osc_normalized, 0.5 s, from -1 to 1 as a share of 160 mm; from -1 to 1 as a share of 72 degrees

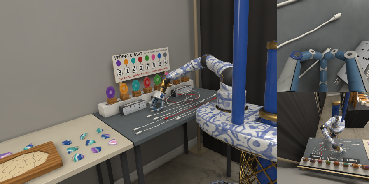R 582 140 825, 0 55 -83, 87 41 27, 6, tips 0 -10 132, 11 6 131, -8 7 132. Base. Camera -491 943 1347, 81 -52 -26, -56 -82 -11

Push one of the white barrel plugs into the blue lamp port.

[-0.001, -0.016, 0.148, 0.000, 0.000, 0.000, 1.00, 0.000, 0.008, -0.002, -0.007, -0.005, 0.000, 0.007, -0.008, 0.000, 0.000, 0.000, 0.000]
